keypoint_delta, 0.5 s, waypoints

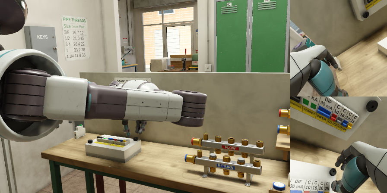R -79 423 1288, 0 100 -1, 75 1 66, 44, tips 22 26 153, 34 90 154, 9 90 154. L -480 402 1448, 0 100 0, -48 0 -88, 50, tips 21 -9 153, 22 -106 155, 9 -54 93. Base. Camera 1421, -1 19 98, 100 5 0

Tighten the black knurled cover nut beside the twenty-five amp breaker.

R471455394497500469505501530t500487500i500513500m500513500 L500499499498501496502501504t500500500i500500500m500500500 B500500500
